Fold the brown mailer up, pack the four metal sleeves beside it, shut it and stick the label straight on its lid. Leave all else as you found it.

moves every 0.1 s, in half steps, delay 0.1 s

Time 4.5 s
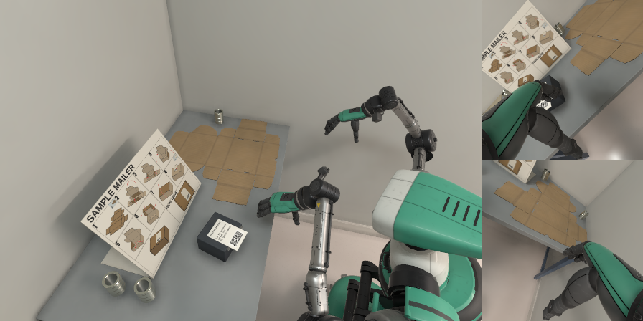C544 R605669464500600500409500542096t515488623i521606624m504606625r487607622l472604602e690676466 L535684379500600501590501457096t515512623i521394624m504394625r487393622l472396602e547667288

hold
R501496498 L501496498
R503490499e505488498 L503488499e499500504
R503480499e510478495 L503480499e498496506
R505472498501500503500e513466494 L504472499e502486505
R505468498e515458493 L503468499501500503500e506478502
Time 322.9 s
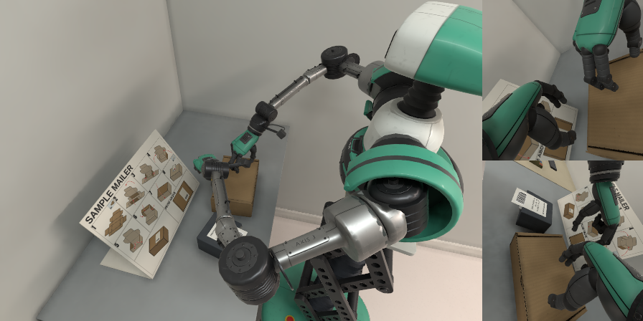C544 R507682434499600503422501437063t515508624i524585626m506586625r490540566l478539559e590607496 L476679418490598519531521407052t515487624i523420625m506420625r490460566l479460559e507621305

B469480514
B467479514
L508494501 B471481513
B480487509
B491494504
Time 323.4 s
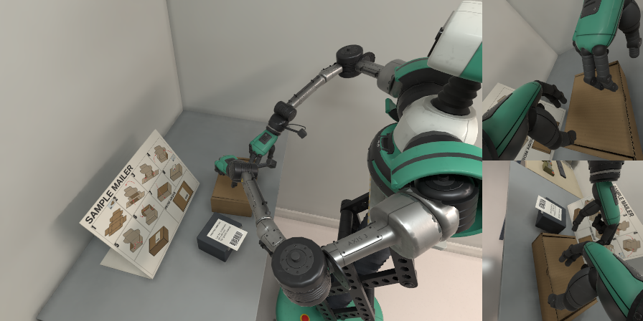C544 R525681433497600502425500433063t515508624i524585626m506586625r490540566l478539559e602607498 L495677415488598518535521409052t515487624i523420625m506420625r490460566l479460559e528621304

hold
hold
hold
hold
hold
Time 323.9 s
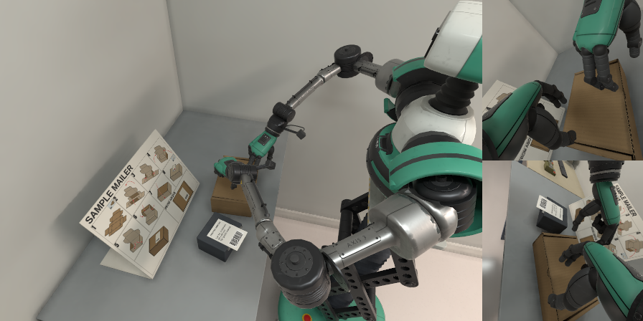C544 R524682432498600502426500433063t515508624i524585626m506586625r490540566l478539559e604607499 L494678415489598518536521409052t515487624i523420625m506420625r490460566l479460559e531621304

hold
hold
hold
R482500504500496500500t500505500i500495500m500494500 L522502467509488503500t500494500i500506500m500505500
R468498512498490499500t500511500i500489500m500489500 L549502438520476509500t500489500i500511500m500511500
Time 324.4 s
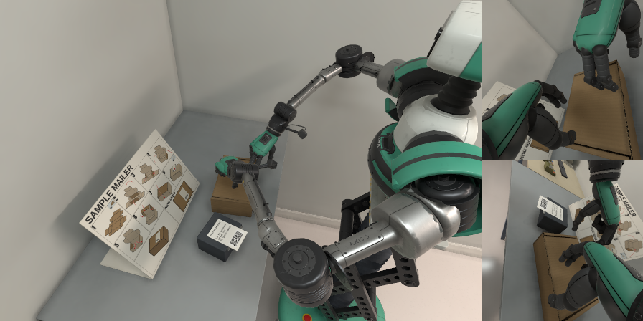C544 R522682433498600502426500432061t515509624i524584626m506584626r490540566l478539559e603607498 L495678413488597520538523411050t515486624i523421625m506421625r490460566l479460559e533622301

R462496512498488499500t500512500i500489500m500488500 L558500425524472510500t500494500i500503500m500502500
R463494510500488500500t500511500i500490500m500493500 L554500423525472513500t501480496i499509498m500509498r500500498l500500498
R459496514500490500500t500503500m500495500 L549504426525474515500t500499500i500503500m500503500r501500500l500501500
R459498515498490499500t500503500m500496500 L544506428525474515500t500499500r500500501
R457498515498488499500i500497499m500498499 L539506429522474516500t500495499i500503500m500503500r500500501l500500501
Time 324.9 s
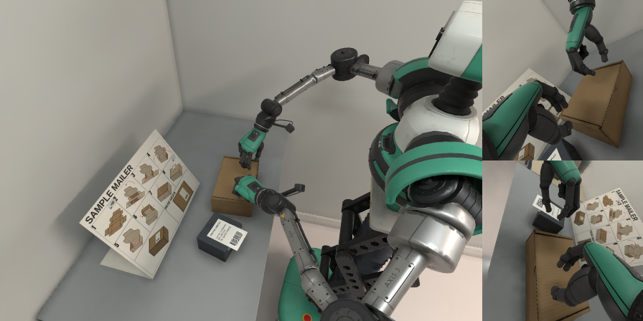C544 R512681437498600501434500425035t515521625i524571626m506571626r490540566l478539559e597609494 L508678393470588536554547430029t515474624i523431625m506431625r490460566l479461559e554630278

R459500514498488499500t501511498i499494499m500494498r500500498l501500498 L539506431521474518500t502476493i499511497m500510496r500500497l500499498
R459498514500490500500t500501500i500499500m500499500r500500501l501500500 L534506431523476520500t500499500i500502500m500501500r500499500l500499500
R461498514500490500500t500499500i500502500r500500501 L532506433522478522500t499510503i501496501m500497502r500500501l500500501
R459496514500488500500t500496501m500502501e469506474 L526508435520478522500t499516504e540484476
R459498514498488499500i500502500e467506472 L521512438519478524500e529490484
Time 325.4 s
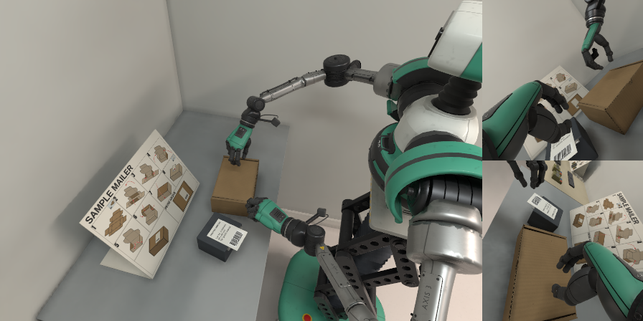C544 R501681441499600500442499418030t515524624i524569625m506569625r490540566l479539559e589612488 L516679375447573543557568454026t515473624i524432625m506432625r490460566l478461559e571627266

R457498515498490499500m500501500 L515526438519478525500
R459500514500490500500 L513546439518480527500
R459496514500490500500 L510564440517480529500
R462496512500490500500 L508572446516482527500
R477498507 L505550466509490516500
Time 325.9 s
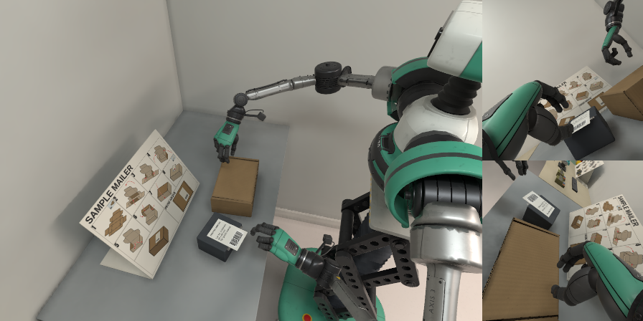C544 R491681444500600499450499414032t515523625i524570625m506570625r490540566l479539559e582614480 L518690360426552542546585475029t515475624i524431625m506432626r490460566l478461560e578633267

R491498501499498502500 L502518488502496507500
L500502500499498502500
hold
R502500501
hold
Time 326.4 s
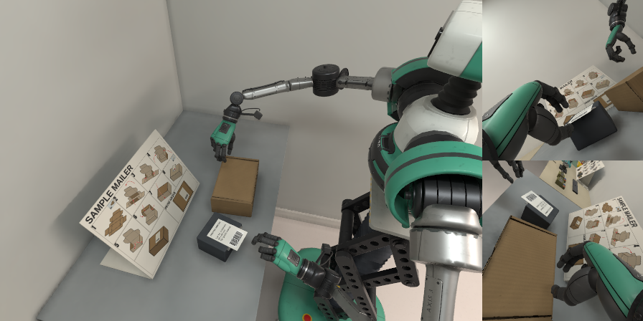C544 R489680445499600498452498413032t515523625i524570625m506570625r490540566l479539559e579615477 L518694358422547541542588478029t515475624i524431625m506432626r490460566l478461560e581639270

L492506504
R500500500 L480518510
L470524515
L469520517500498500500
L471512516
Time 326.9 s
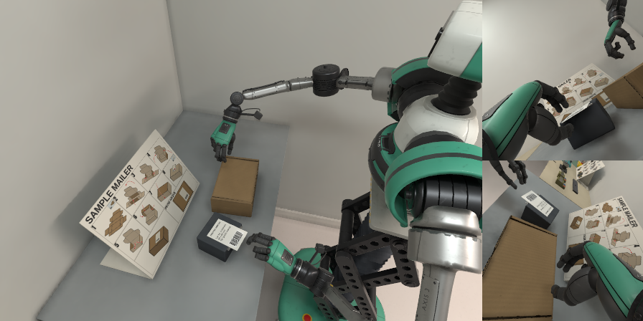C544 R489681445499600498451498413032t515523625i524570625m506570625r490540566l479539559e579615477 L513698360422547541542588479029t515475624i524431625m506432626r490460566l478461560e580642272

L474506514
L475504511
L478502509
L480500510
L482498511
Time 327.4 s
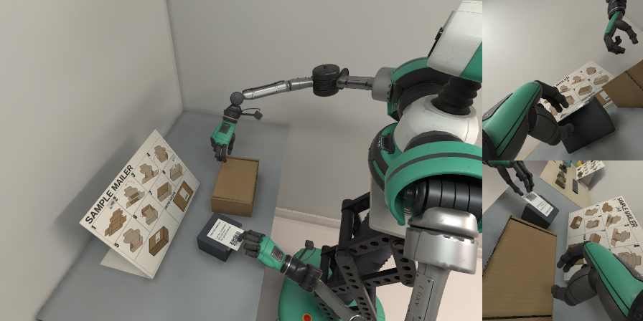C544 R489681445499600498451498413032t515523625i524570625m506570625r490540566l479539559e579615477 L506699363421547540542588479029t515475624i524431625m506432626r490460566l478461560e579647277

L487500508
hold
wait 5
L502500501
hold
hold
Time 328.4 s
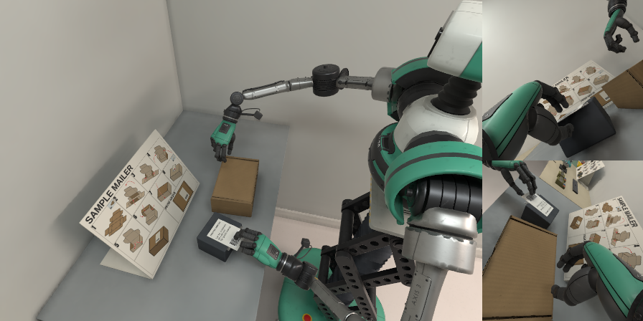C544 R489681445499600498451498413032t515523625i524570625m506570625r490540566l479539559e579615477 L504699365421547540542588479029t515475624i524431625m506432626r490460566l478461560e578648278

hold
Lt500495500i500505500m500506500
hold
Lt500495500i500505500m500506500
Lt500496500i500505500m500506500
Lt500496500i500505500m500506500
Li500505500m500506500
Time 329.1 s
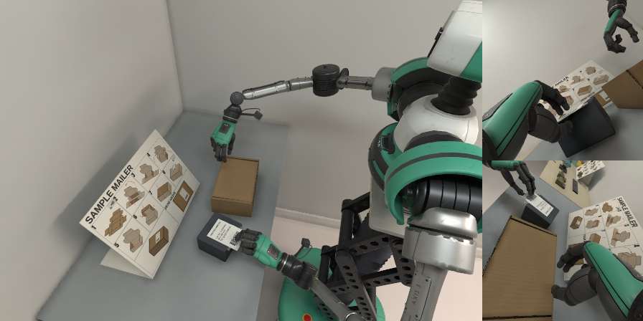C544 R489681445499600498451498413032t515523625i524570625m506570625r490540566l479539559e579615477 L504699365421547540542588479015t515469624i524438625m506440626r490460566l478461560e578648278

Lt500496500i500505500m500506499
Lt500496500i500505500m500506499
Lt500496500i500505500m500505500
Lt500496500i500506500m501500500
Lt500496500m500499500
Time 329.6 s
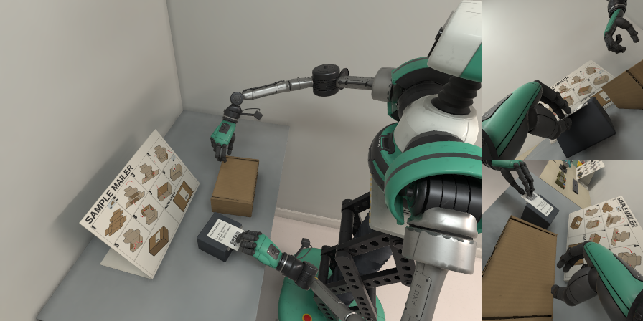C544 R489681445499600498451498413032t515523625i524570625m506570625r490540566l479539559e579615477 L504699365421547540542588479003t515464624i524445626m506446626r490460566l478461560e578648278

Lt500495500i500502499m500499499
Lt500494499i499501499
Lt500496499i499505499m500503499
Lt500492497i498508498m500506498r500500498l501500498
Lt501487495i497511496m499508497r500500497
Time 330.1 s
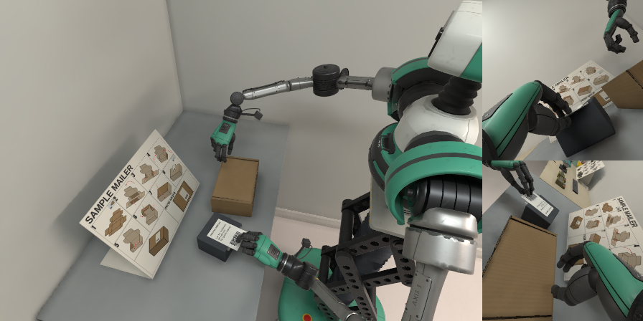C544 R489680445499600498451498413032t515523625i524570625m506570625r490540566l479539559e579615477 L504699365421547540542588479001t515462625i524446626m506445625r490460566l478461560e578648278

Lt501484494l501500497
Lr500500497
L498500499r500500497l501500497
L498494499t502486495m500506497r500500497
L497490501r500500497l500500498
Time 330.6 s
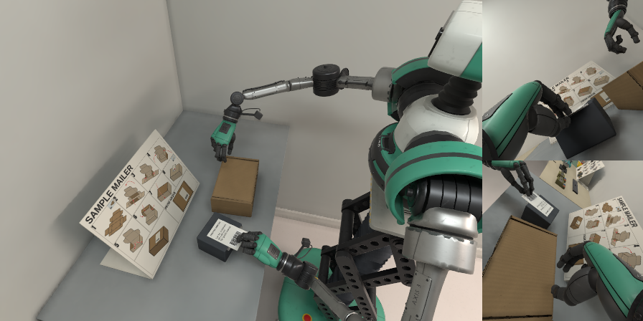C544 R489680445499600498451498413032t515523625i524570625m506570625r490540566l479539559e579615477 L504698365421547540542588479000t515460624i524448626m506448625r490460561l479461555e578647278

L497486501r500500497l500500498
L496482501
L496480501r500499498l500499498
L496476501
L497472503
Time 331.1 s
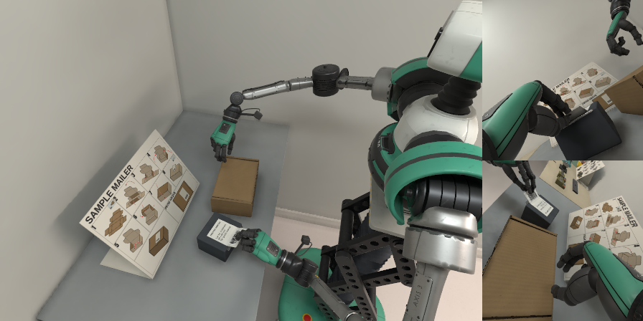C544 R489681445499600498451498413032t515523625i524570625m506570625r490540566l479539559e579615477 L503694365421547540542588479000t515459624i524448626m506448625r490460558l479460552e577645276

L495470502r499499499l500499499
L493470502
L492466504
L492462504t502489496r500499499l500499499
L494458504
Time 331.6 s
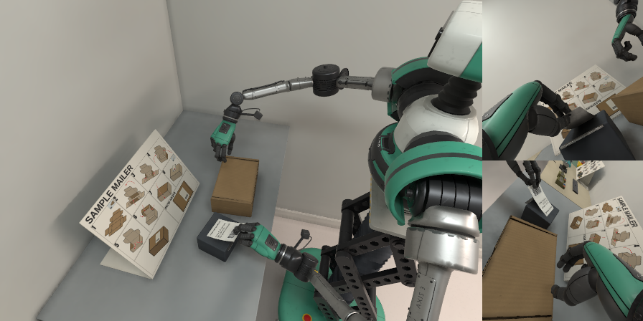C544 R489681445499600498451498413032t515523625i524570625m506570625r490540566l479539559e579615477 L502686366421547540542588479000t515459624i524449626m506448625r490459557l478459551e576642273

L495452502
L496460501
L497480501
hold
hold
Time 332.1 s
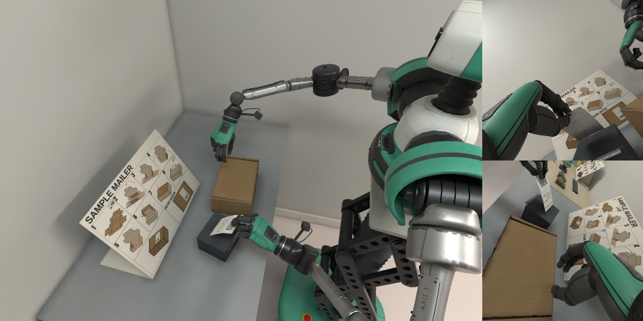C544 R489680445499600498451498413032t515523625i524570625m506570625r490540566l479539559e579615477 L501677367421547540542588479000t515459624i524449626m506448625r490458556l478458551e575638271

hold
Le485492499
Le471482498
Le464476500
Le463476502
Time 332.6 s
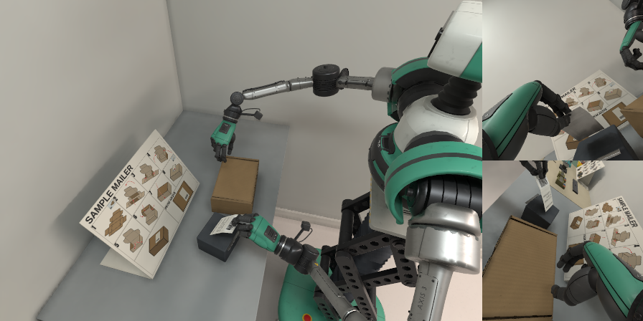C544 R489681445499600498451498413032t515523625i524570625m506570625r490540566l479539559e579615477 L501677367421547540542588479000t515459624i524449626m506448625r490458556l478458551e572636271

Le465478503
Le467480504
L499498497e469480504
Lt501489496m499506496r500499500e473480505
Le473480505
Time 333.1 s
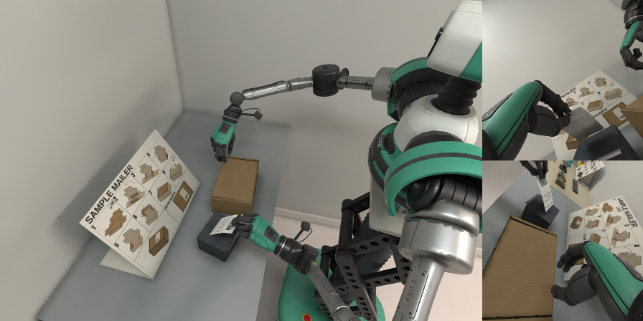C544 R489681445499600498451498413032t515523625i524570625m506570625r490540566l479539559e579615477 L500677367421547540542588479000t515459624i524449626m506448625r490458556l478458551e563631272

Le472482507
Le474484508
hold
hold
hold
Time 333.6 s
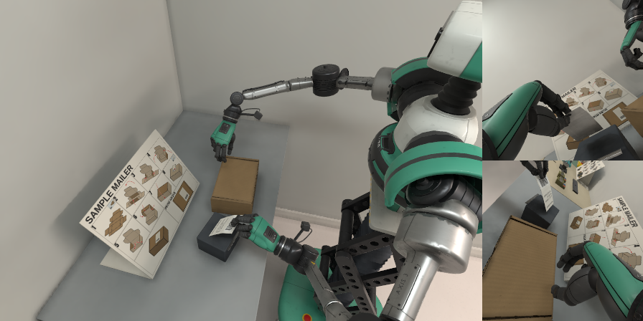C544 R489680445499600498451498413032t515523625i524570625m506570625r490540566l479539559e579615477 L500677367421547540542588479000t515459624i524449626m505448624r490457556l478458551e557626274

hold
L510492546500494500500e482524528
L518484591500486500500e470554557
L519482610498484499500e469572578
L519488610498484499500e476574587
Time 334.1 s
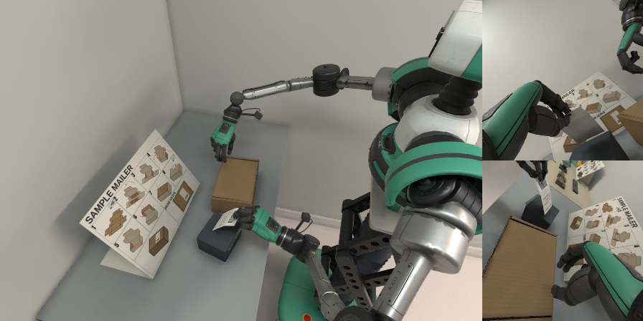C544 R489680444499600498451498413032t515523625i524570625m506570625r490540566l479539559e579615477 L502675376420547537543588481000t515459624i524449626m505448624r490457556l478458551e554632280

L517492610500484500500e483574600
L516494609500486500500e488566608
L514500608500486500500e495560614
L511500610500486500500e502550619
L511502610500488500500e509540622
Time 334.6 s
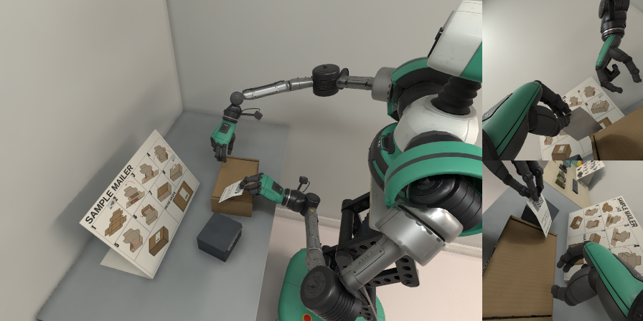C544 R489681445499600498451498413032t515523625i524570625m506570625r490540566l479539559e579615477 L507674407415547523546588488000t515459624i524449626m505448624r490457556l478458551e550653314

L509504611500488500500e515528623
L507506610500488500500e522518628
L505506601500490500500e525508618
L504502563500494500500
L501500522
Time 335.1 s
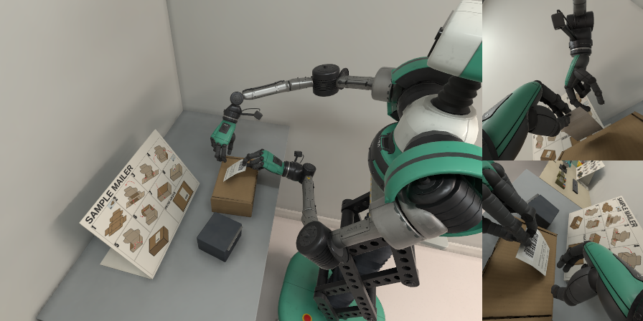C544 R489681445499600498451498413032t515523625i524570625m506570625r490540566l479539559e579615477 L508676433413547514547588493000t515459624i524449626m505448624r490457556l478458551e555657341

hold
hold
hold
hold
L496512505
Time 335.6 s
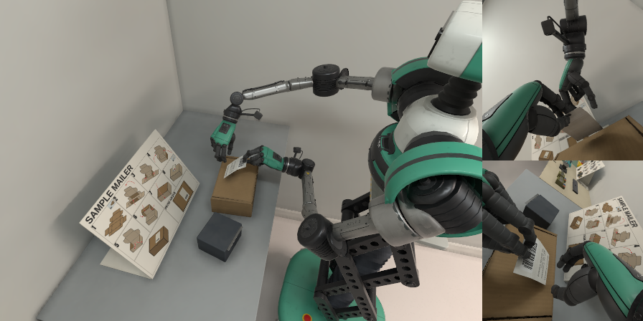C544 R489680445499600498451498413032t515523625i524570625m506570625r490540566l479539559e579615477 L509676436413547513547588493000t515459624i524449626m505448624r490457556l478458551e556657344

L492526506
L495534502
L502534501
L504530499
L506526500
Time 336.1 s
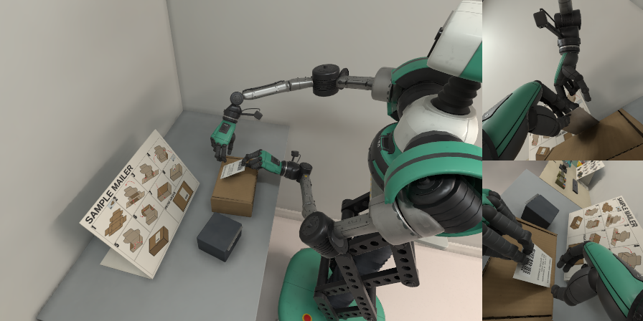C544 R489681445499600498451498413032t515523625i524570625m506570625r490540566l479539559e579615477 L508682437413547513547588493000t515459624i524449626m505448624r490457556l478458551e558658346

L509522499
L509520499
L509518499
L510514497
L507506498
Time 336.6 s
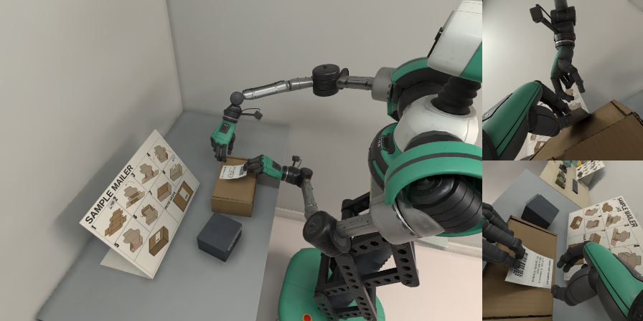C544 R489681445499600498451498413032t515523625i524570625m506570625r490540566l479539559e579615477 L510688436413547513547588493000t515459624i524449626m505448624r490457556l478458551e560660347

hold
L502500501
hold
R501504496 L500500500
R505530480
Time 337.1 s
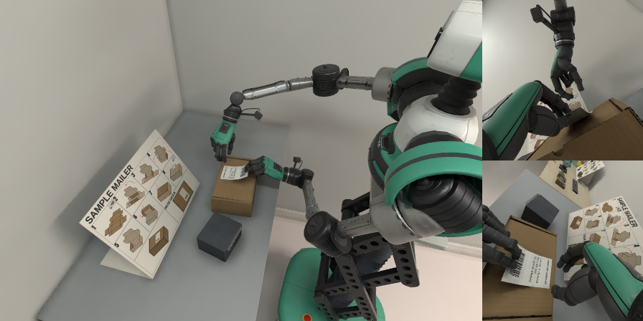C544 R489681445499600498451498413032t515523625i524570625m506570625r490540566l479539559e579615477 L511689436413547513547588493000t515459624i524449626m505448624r490457556l478458551e561660347

R506554464
R505558468
R502546482
R501532492
R499522497
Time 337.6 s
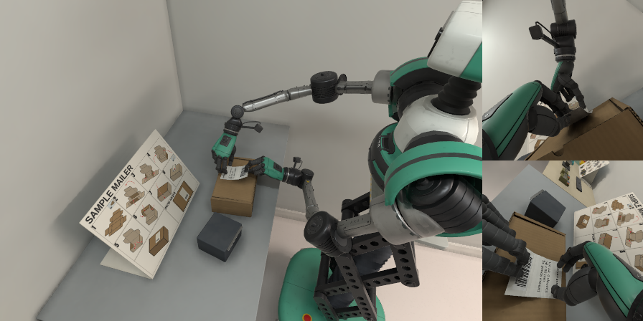C544 R490692439499600498451498413032t515523625i524570625m506570625r490540566l479539559e578621473 L510689436413547513547588493000t515459624i524449626m505448624r490457556l478458551e561660347

R499510497e494498494
hold
hold
hold
hold
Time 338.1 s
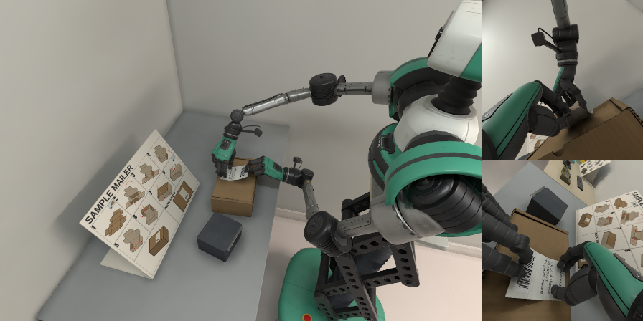C544 R490695438499600498451498413032t515523625i524570625m506570625r490540566l479539559e577621472 L510689436413547513547588493000t515459624i524449626m505448624r490457556l478458551e561660347

hold
R501500503
hold
hold
hold
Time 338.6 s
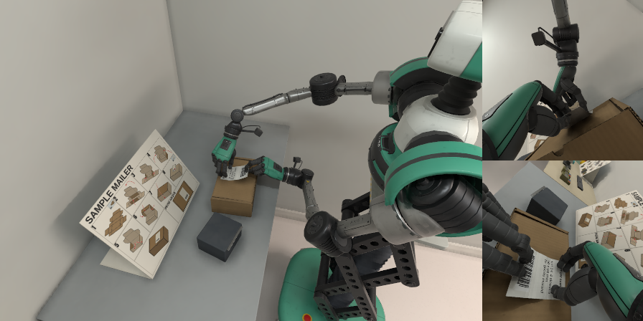C544 R490695438499600498451498413032t515523625i524570625m506570625r490540566l479539559e577621472 L511689436413547513547588493000t515459624i524449626m505448624r490457556l478458551e561660347

R500504500m501500501
R500510500 Lm500505498
R502514501
R502520501
R502524501501498498500t499501500
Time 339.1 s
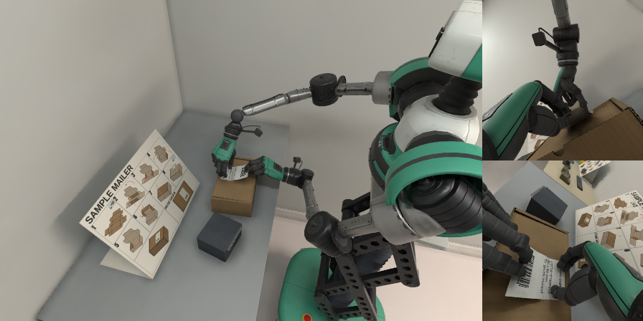C544 R490695438499600498451498413032t516523625i524570625m507569625r490540566l479539559e577622471 L511689436413547513547588493000t515459624i524449626m506448625r490457556l478458551e561660347

Rt499502500m499502501
R503526503
hold
Rt498503499
hold
Rm500502501
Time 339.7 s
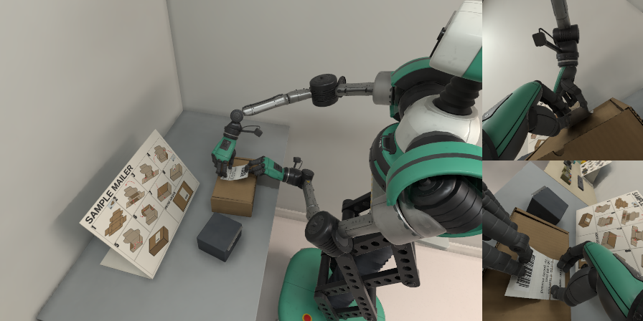C544 R490695438499600498452498412032t515522624i523570625m506569625r490540566l479539559e577622471 L511689436413547513547588493000t515459624i524449626m506448625r490457556l478458551e561660347

R501526503t499502500 Lt500495498i499504498m500503498
R501528503t500508499i500498500m500498500r500500499l500500499 Lt501500500i500501500m500501500
Rt500514498i500495499m500495499r500500497l500500497 Lt500501500i500499500m500499500
Rt501519496i499492499m499492498 Lt500501500i500498500m500498500
Rr500500497 Lt500501500i500497500m500497500
